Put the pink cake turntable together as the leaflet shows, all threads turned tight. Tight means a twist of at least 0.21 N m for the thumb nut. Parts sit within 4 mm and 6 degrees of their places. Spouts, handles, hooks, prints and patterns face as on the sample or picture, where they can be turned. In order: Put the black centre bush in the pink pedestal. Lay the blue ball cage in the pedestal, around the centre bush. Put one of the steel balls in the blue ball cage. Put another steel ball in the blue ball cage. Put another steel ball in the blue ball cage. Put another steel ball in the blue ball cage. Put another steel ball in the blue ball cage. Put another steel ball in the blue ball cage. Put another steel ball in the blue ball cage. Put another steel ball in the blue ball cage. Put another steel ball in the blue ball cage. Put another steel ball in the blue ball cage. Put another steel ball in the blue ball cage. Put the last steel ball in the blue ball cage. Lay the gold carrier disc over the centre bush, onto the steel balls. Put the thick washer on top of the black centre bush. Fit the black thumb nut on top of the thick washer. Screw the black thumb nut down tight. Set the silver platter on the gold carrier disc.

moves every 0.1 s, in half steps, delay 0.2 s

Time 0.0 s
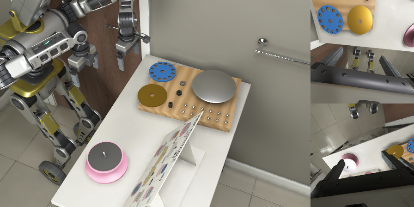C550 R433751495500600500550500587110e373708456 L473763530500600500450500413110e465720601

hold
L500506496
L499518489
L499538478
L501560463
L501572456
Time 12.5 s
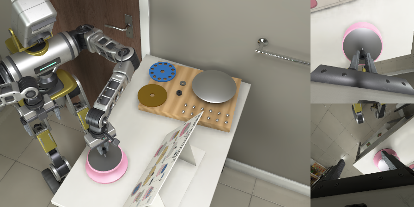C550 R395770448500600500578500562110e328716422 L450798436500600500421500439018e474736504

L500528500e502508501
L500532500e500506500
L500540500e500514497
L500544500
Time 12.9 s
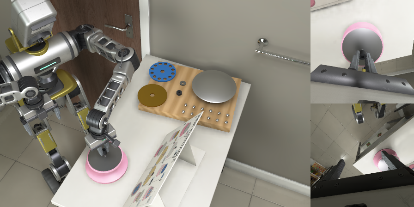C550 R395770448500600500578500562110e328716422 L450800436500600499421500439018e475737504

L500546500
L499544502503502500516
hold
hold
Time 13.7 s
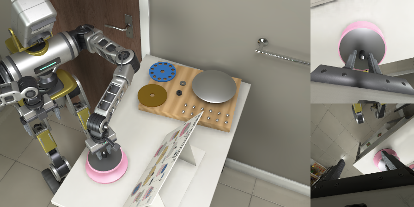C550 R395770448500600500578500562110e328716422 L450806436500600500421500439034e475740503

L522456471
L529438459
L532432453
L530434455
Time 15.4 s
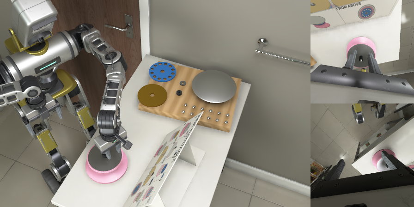C550 R398770449500600500576500565110e331716421 L463785426500600500423500437034e463735498

B500500549
L501500501 B500500555
B500500561
L501500502500498500500 B500500566
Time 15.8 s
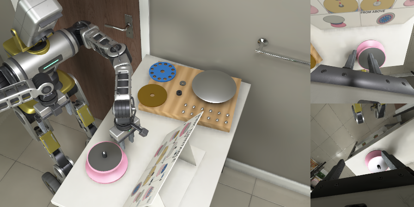C550 R410770453500600500566500575110e351716415 L478785440500600500433500426034e468735514

R501500502 B500500570
B500500574
B500500577
B500500580
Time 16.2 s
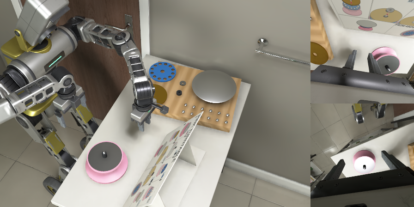C550 R426770463500600500549500587110e377716414 L495785464500600500450500413034e470735535

B500500581
B500500581
B500500581
B500500581
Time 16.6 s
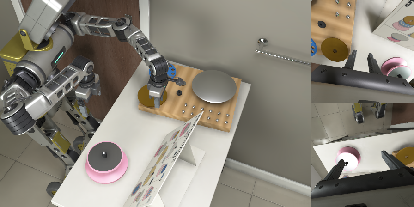C550 R440770476500600500529500596110e399716416 L507785492500600500470500405034e468735553

B500500579
B500500576
B500500573
B500500569
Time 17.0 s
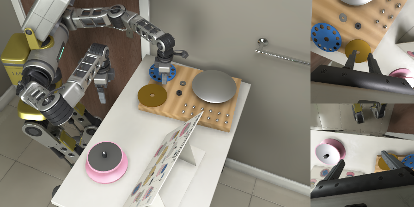C550 R451770494500600500504500600110e426716426 L513785527500600500495500400034e460735575

B500500564
B500500559
B500500553
B500500547
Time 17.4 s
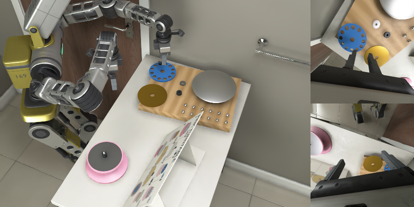C550 R458770512500600500483500599110e448716440 L511785556500600500516500401034e448735593

R501500498 B500500540
L501500498 B500500532
B500500524
B500500517
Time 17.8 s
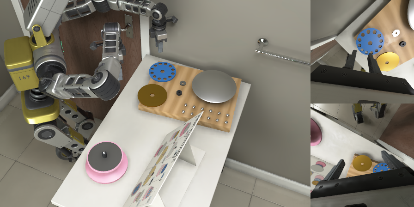C550 R460770524500600500469500595110e461716452 L505785577500600500530500405034e439735603

R499500497 L501500498 B500500509
L501500498500502500500
hold
hold
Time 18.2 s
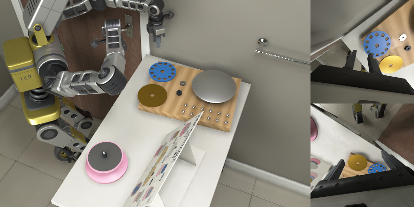C550 R460770529500600500463500593110e465716457 L503785584500600500536500407034e435735607

hold
R504502500500510500480 L498506499500506500540
R510504498500524500500 L497512497500516500540
R519510497500542500500 L494522493500530500540
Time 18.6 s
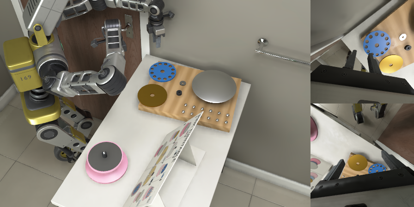C550 R460770529500600500463500593110e465716457 L503785583500600500535500406034e435735606

R527514498500556500500 L491532492500544500516
R538518499500566500500e498498499 L488544488500556500500
R544520499500570500500e498498499 L487552486500566500500
R544520499500570500500e501500503 L487554486500570500500
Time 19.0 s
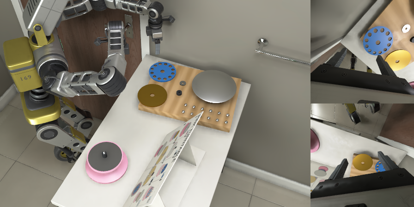C550 R464772528500600500492500600090e465717456 L502790582500600500513500401090e435738609

R544522499500570500500e503502503 L487552486500568500500
R545524502501570498500e506502507 L486546487500560500500
R545524502500570500500e506502511 L490538489500550500500
R544522504500570500500e506500516 L492526492500534500500
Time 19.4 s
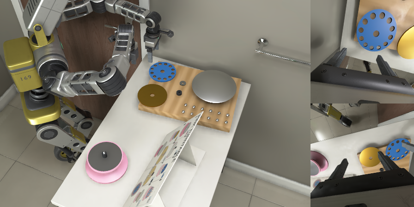C550 R473777528499600500545500590090e465717457 L499802579500600500463500407090e434743612

R543522506500570500500e507500518 L495516496500520500500
R544522510501570498500 L498506499500510500500
R544524510501570498500
R543524512500570500500
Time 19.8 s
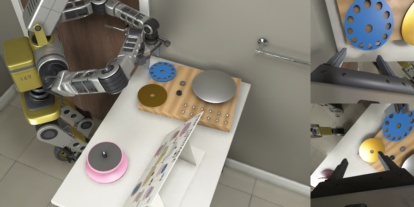C550 R483782529499600500584501554090e466717460 L497808577500600500439500421090e434746613

R542524514500570500500
R541524516500570500500e508498532
R541524516500570500500
R540522517499570497500
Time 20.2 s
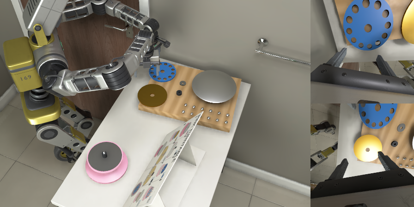C550 R493788532500600500600500503090e469718465 L497808577500600500437500422090e434746613

R540524519501570498500e514516532
R538524523500570500500e516524529
R538524523500570500500
R535522524501570498500
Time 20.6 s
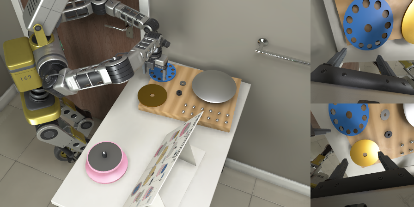C550 R502793536500600500587500451090e471720473 L497808577500600500437500422090e434746613

R535522526501570498500
R536522528500570500500e513528540
R536524528500570500500e513534540
R533524529500570500500e507526544
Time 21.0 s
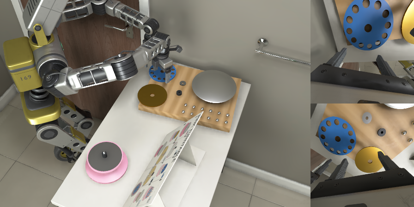C550 R510798541500600500550500413090e474724481 L497808577500600500437500422090e434746613

R532522531501570498500
R530522532501570498500
R530522532500570500500
R525518528500568500500e502534542
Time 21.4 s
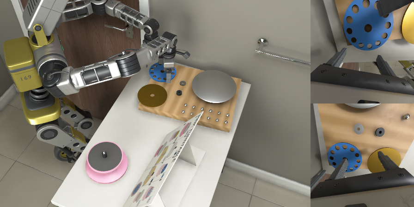C550 R517803548500600500498500400090e476730491 L497808577500600500437500422090e434746613

R520514524500562500500e500532535
R515510515500548500500
R509506510501530498500
R505502504501514498500
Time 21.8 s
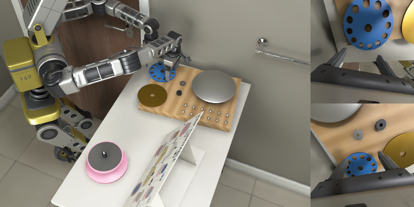C550 R523807554499600500449500414090e476737501 L497808577500600500437500422090e434746613

hold
R500500500
hold
hold
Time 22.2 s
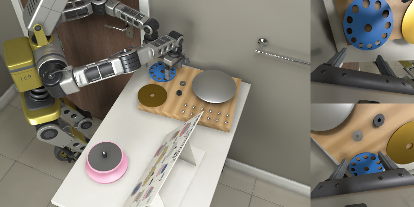C550 R524808555500600500438500422090e476738503 L497808577500600500437500422090e434746613

R500508500 L500508500
R501516498 L501516498
R501526498 L501526498
R500532500 L501532498
R499532502 L501530498
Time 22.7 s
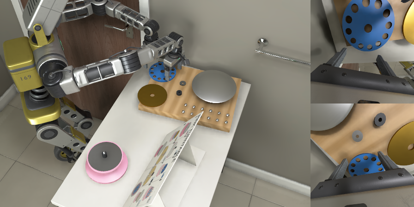C550 R524810555500600500438500422090e476739503 L497810577500600500437500422090e435747613

R497524501 L501524498
R495514502 L503514497
R493506506 L507506494
R492502508 L508502492
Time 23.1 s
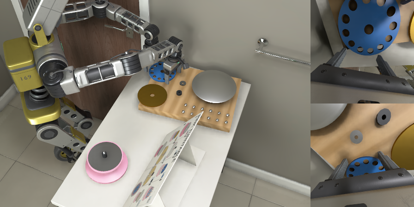C550 R524816555500600500438500422090e476742504 L497816577500600500438500422090e435751612

R493500506 L507500494
R494498504 L506500496
R493500506
R493500506 L504500495
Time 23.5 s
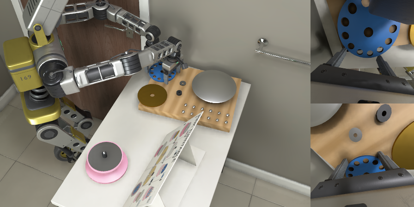C550 R523817556501600500437500422090e476742504 L498817576499600500438500422090e436752609

hold
hold
R493490506499500502497 L504488495499500497497
R493476506499500502496 L504476495499500497496
R491454507501498503500 L504452495e499472502
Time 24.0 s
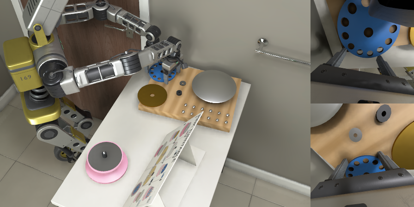C550 R523816556501600499437500422089e476741504 L498816576499600501437500422089e436751609

R490434509 L504432495e500460500
R491418507 L504414495e498454499
R491412507 L505408493e498454495
R491416507 L505412493e497456492
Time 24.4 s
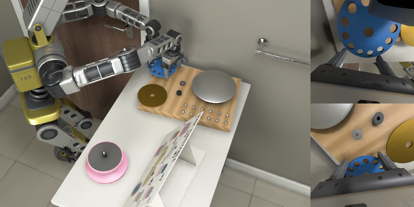C550 R523805556502600499437500422088e476737503 L498806576499600501438500422087e435746609

R491426507 L504424495e497462492
R492446509 L506444496
R490468509 L504464495
R491486507 L505482493
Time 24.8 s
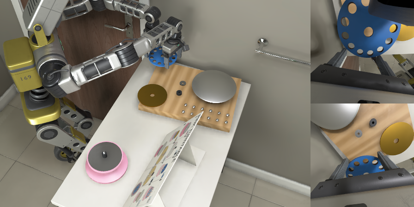C550 R523787556502600499437500422088e473728504 L498788576499600501437500422087e435736608

hold
hold
hold
B500500498
B500500493
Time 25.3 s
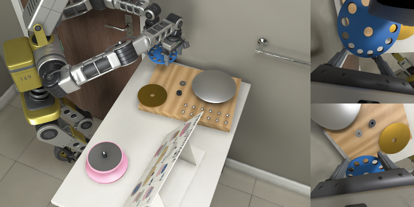C550 R523785556501600499437500422088e473727504 L498786576499600501437500422087e434735608

B500500486
B500500478
R491500507 L505496493 B500500470
B500500463
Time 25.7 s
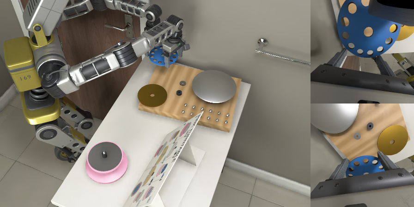C550 R524785551501600499435500424088e472727501 L500786572499600501435500424087e436735606

R492500506 B500500457
B500500450
L506496493 B500500444
B500500439
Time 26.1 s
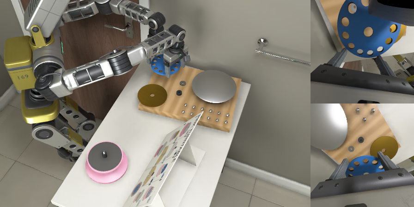C550 R525785533501600498426500433088e469727490 L503786556499600501426500432087e444735599

L503498493 B500500434
R493500509 L503498492 B500500430
B500500426
B500500423
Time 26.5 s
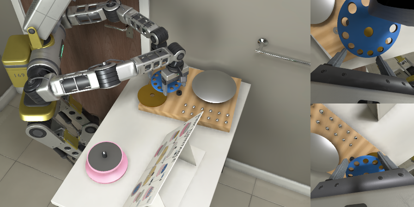C550 R522786503501600498415500448088e459727473 L506786530499600501415500448087e455735584

B500500421
R495498510 B500500419
B500500418
L500496492 B500500418
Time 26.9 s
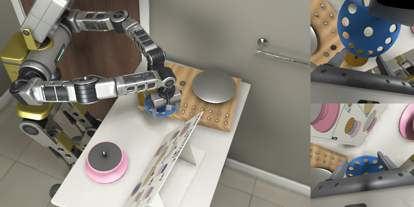C550 R509785464500600498404500473088e438727450 L500786495500600502404500473087e467735558

B500500418
B500500419
B500500421
B500500424
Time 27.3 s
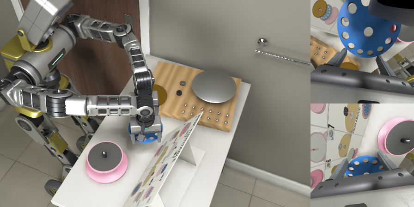C550 R490785436500600498400500495088e421727439 L489786467500600502400500494087e470735539

B500500428
B500500432
B500500436
L499498493 B500500440
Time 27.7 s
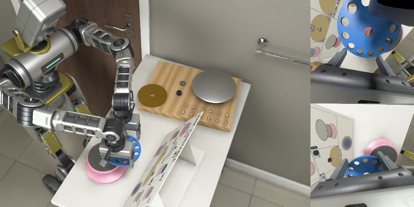C550 R465785411500600498402500518088e398727431 L471786443500600502402500517087e469735516

B500500446
B500500452
R506500514 L500496494 B500500459
B500500466
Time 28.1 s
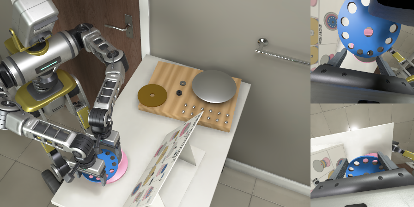C550 R440785396499600498407500537088e375727428 L452786425501600502407500536087e463735495

B500500473
B500500480
R509500512 B500500488
L499498494
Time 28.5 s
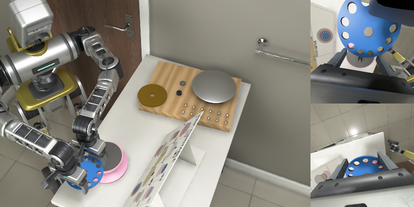C550 R429785391499600498410500544087e368727428 L443786419501600502410500544087e460735489

L498498496
hold
hold
hold
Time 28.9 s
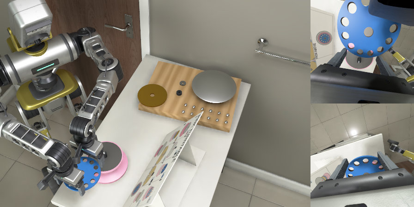C550 R427785390499600498411500545087e366727428 L442786418501600501411500545087e459735487

R506502512501498498500 L501500506500498500500
R514506525503496500500 L504502512499498502500
R524508542503494500500 L511504530496494502500
R534510559504490498497 L516506546496492502497
R544510573504486498496 L524508563497488500496
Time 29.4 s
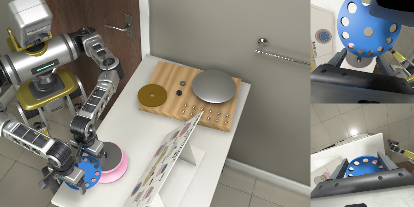C550 R428786392499600498410500545087e366727428 L442786420501600502410500544087e461735488

R549514583503482500508 L527510573497484500508
R552516589503480500497 L526512577497482500508e566492566
R552518589504482498500 L527514576497484500500
R544522580506484499500 L523516565498486503500
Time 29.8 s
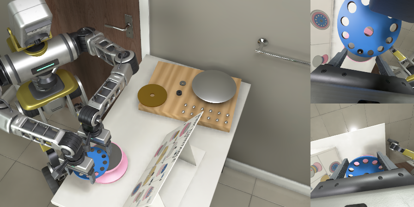C550 R436789404499600498407500537085e369726430 L448789434501600502407500536085e476735499

R536524567504486501500 L517520549498488503500
R524522546504490498500 L510520527
R514518529504494498500 L505514511497496500500
R506512519 L498506499
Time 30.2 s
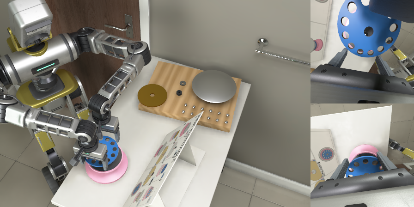C550 R444793418499600498404500527084e375727434 L453793449501600502403500526085e487736512

hold
R505502513
hold
hold
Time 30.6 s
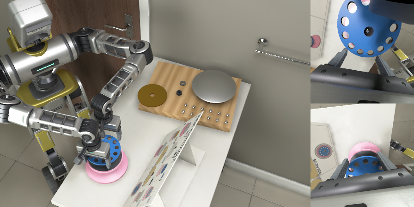C550 R446795420499600498403500525084e376728434 L454795452501600502403500524085e488737514

R504508515506498499500 L499504492494500501500
R504518518 L500512493493502503500
R504526518506498499500 L500522493
R504530518 L500526493
R504526518 L499522492496502502500
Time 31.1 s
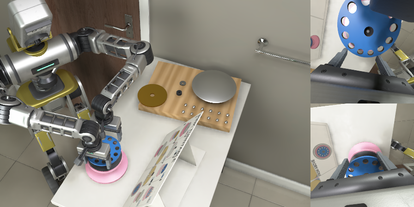C550 R446798421500600498403500525084e376729434 L454798452501600502403500525085e489738514

R506520516 L499516492
R504516515 L497510490
R504514515 L497508490
L497504490
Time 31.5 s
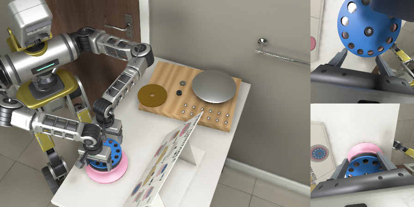C550 R446803421499600498403500526084e377731434 L454803452500600502403500525085e489740514

hold
hold
R504510515 L497504490
R504518512 L496514488e498500496
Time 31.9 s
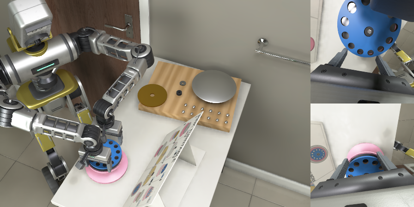C550 R446804421499600498403500526084e377732434 L454804452500600502403500525085e489741514

R504520512 L496516488
R505516513 L498510489
R504510515 L497504490
L497500490494502501510
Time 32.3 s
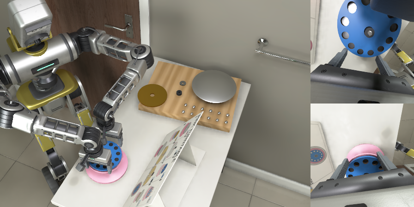C550 R446807420499600498403500526084e377733433 L454807452500600502403500525085e489742513

R503502510 L499498494
R502502501 L500498503496500502497
R498500496 L503496507
R497494490 L503492510
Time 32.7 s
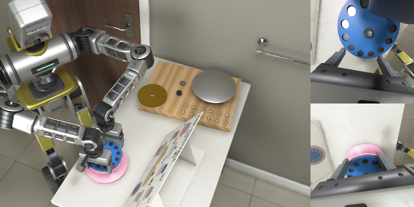C550 R446808421500600499403500525083e377734433 L454808452500600500403500525095e489742513

R499482492 L503478510500500500497
R495470497 L509464509
R472456495 L536464525500498500497
R445446491 L565474546500496500500
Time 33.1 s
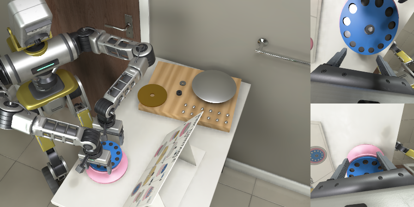C550 R446805420500600500403500524082e377734433 L455804453499600500403500525089e490741516

R420454488 L583490559500490500497
R402468487 L588504562500484500500e529504587
R392474483e397460479 L590512564500478500497e523506585
R392474483e397464486 L591512562500474500500e517510583
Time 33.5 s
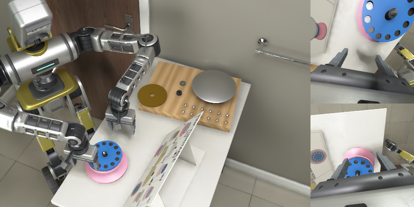C550 R432795417500600500403500524082e365725428 L470800464499600499402500520083e496740528

R394474484 L591512562501470498497e512512577
R394476484 L590512564503466500500e506512571
R398478484 L591512562502466501497e502512570
R410480485 L591512562500466500500
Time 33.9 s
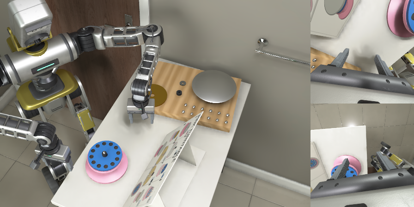C550 R406789413501600500403501524082e336716425 L492803479499600500400499495077e500743551

R435486488 L591512562501466498497
R460492494 L590512564501466498500
R481496496e482510497 L591512562500468500497
L591512562500472500500
